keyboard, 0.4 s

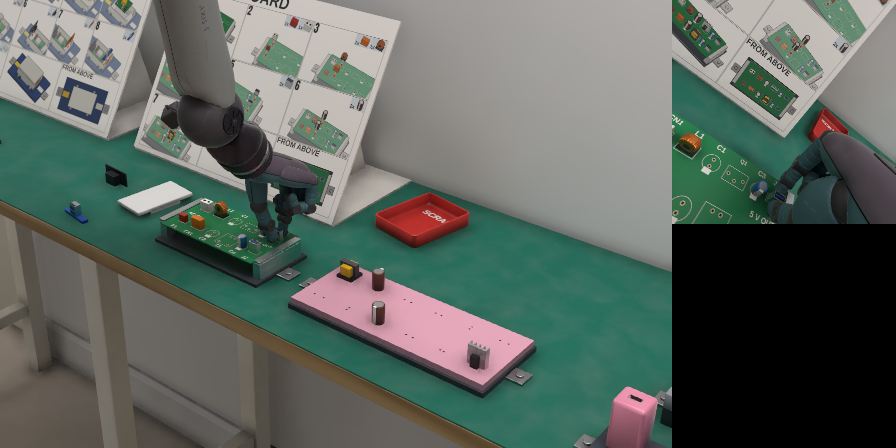R -75 678 1232, 2 100 2, 66 -3 75, 0, tips 15 36 125, 16 56 126, 6 44 71, -10 41 63, -21 39 57. Camera 726, 0 48 88, 100 0 0

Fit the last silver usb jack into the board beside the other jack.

> z6 thumb 0 -4 0 index -1 4 0 middle 0 0 1 ring 0 0 2
